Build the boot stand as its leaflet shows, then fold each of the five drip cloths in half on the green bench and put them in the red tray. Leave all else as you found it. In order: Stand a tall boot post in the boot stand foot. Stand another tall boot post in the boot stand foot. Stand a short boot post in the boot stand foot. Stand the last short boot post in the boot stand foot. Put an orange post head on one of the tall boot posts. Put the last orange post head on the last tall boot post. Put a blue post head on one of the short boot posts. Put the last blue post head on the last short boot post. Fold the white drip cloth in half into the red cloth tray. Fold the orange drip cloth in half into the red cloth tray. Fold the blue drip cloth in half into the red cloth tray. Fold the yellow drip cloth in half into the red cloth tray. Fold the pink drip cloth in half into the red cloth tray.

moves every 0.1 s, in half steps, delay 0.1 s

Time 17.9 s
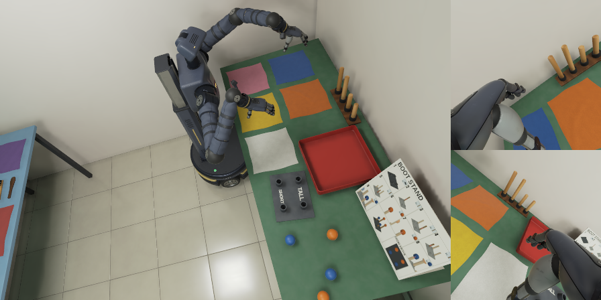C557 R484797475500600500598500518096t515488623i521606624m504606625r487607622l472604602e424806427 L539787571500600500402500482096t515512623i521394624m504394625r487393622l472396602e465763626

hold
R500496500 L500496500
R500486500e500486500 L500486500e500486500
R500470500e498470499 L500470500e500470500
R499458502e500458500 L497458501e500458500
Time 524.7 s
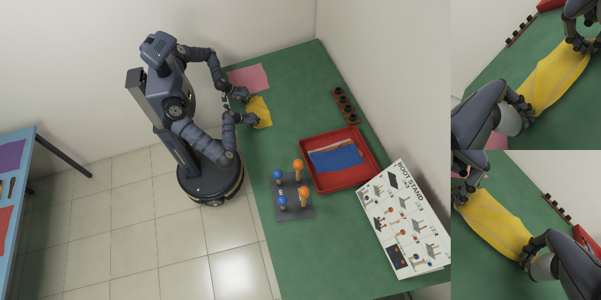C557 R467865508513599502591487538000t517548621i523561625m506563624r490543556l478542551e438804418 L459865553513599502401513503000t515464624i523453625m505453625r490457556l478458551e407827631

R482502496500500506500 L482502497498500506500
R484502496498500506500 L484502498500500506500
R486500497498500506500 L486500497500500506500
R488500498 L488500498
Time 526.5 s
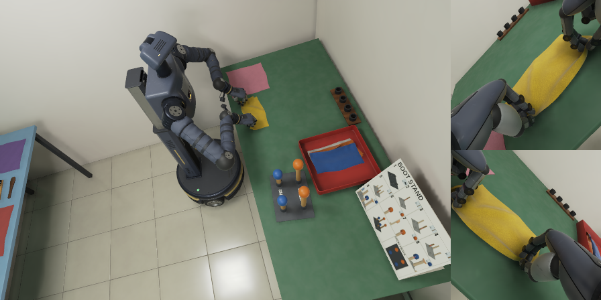C557 R462866507507600501592493538000t517548621i523561625m506563624r490543556l478542551e437805417 L453867552503600500400503504000t515464624i523453625m505453625r490457556l478458551e405827631

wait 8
L494504500t502484495i498506497m500506497
L490502498t501491498i500498501m501499499r500500503l501501503
L486502497t500500499i499496499m501490500r500503505
L484502496t500504500i501488500m501487500r500502509l501502507
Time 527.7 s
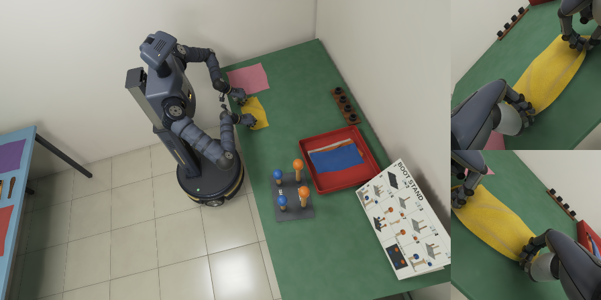C557 R462866507507600501592493538000t517548621i523561625m506563624r490543556l478542551e437805417 L452867551503600500400503504000t516463624i524450626m505451625r490457558l479459552e405827631

L484502498t499506501i500489500m501488501
L485502499i500489500r500500504
L488502498t500502501i499492500r500500502l500500502
L489502496e502500501
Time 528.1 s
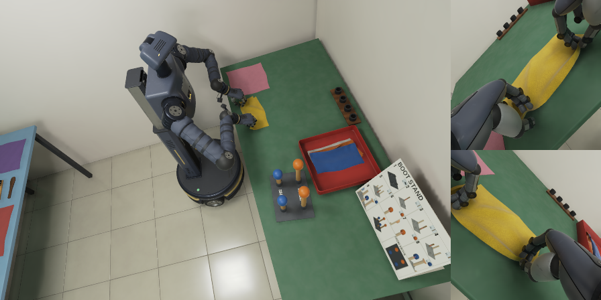C557 R462865507507600501592493538000t517548621i523561625m506563624r490543556l478542551e437805417 L449867551503600500400503504015t515468625i524438625m506438625r490459565l479461558e404828631

L491502496t500499500i500497500
L492502499i501502500
Li501504501m500501500
hold
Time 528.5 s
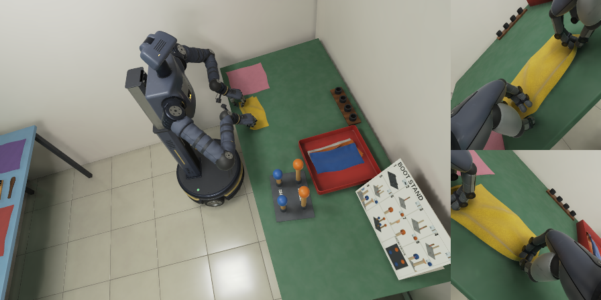C557 R462866507507600501592493538000t517548621i523561625m506563624r490543556l478542551e437805417 L447867551503600500400503504015t515466625i524435625m507437626r490460566l479461559e404828631

Li500503500m500502500
Lm500503499
Li499503499
hold
Lm500502500
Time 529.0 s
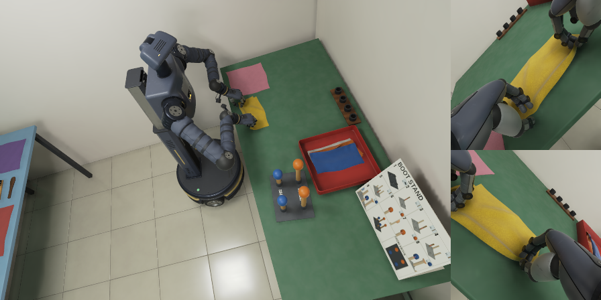C557 R462866507507600501592493538000t517548621i523561625m506563624r490543556l478542551e437805417 L447867551503600500400503504013t515467625i524438626m507439625r490460566l479461559e404828631

Lt501501500i500502500
Lt501496500i500505500m500504500
L500502500501500496500t501495500i500506500m500505500
L503502499502500494500t500495500i500507500m500505500
L504504500t500495500i500508499m500505500
